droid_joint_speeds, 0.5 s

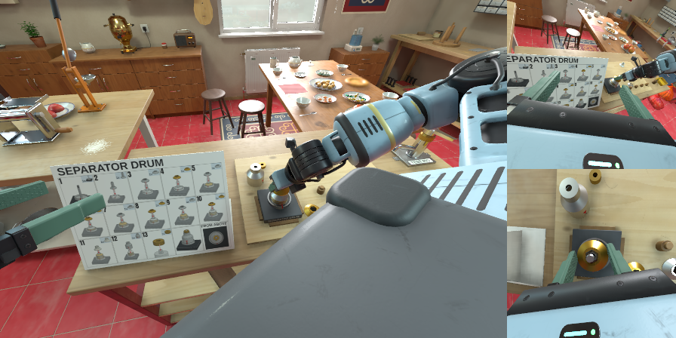R joints -31 109 20 135 -134 56 89, 395 -372 119, 45 -10 -89, -22 -98 0, 55. L joints 87 52 -56 138 64 -50 -141, 415 55 376, 49 -79 -38, -82 -57 12, 110. Torso joints 480. Base. Head -38 44. Camera 126 -51 585, 57 -44 -69, -62 -79 0

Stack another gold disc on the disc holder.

[-0.20, 0.05, 0.04, -0.05, -0.16, -0.06, 0.13, 0.59, 0.00, 0.00, 0.00, 0.00, 0.00, 0.00, 0.00, 0.00, 0.000, 0.000, 0.000, 0.000, 0.00, 0.00]
